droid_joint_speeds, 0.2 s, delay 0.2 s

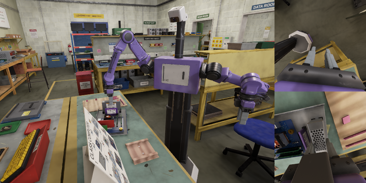R joints 154 17 -41 128 18 -25 8, 300 -471 95, -1 0 -100, -83 -56 0, 39. L joints 144 115 48 132 -45 -141 -2, 330 418 175, 0 0 -100, 99 17 0, 33. Torso joints 811. Base. Camera 1208 268 599, -83 -45 -34, -47 88 -2

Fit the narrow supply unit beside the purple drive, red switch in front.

[-0.11, 0.12, 0.04, -0.04, -0.03, 0.14, -0.06, 1.00, 0.00, 0.00, -0.01, 0.00, 0.00, 0.00, 0.00, 0.65, 0.000, 0.000, 0.000, 0.00]
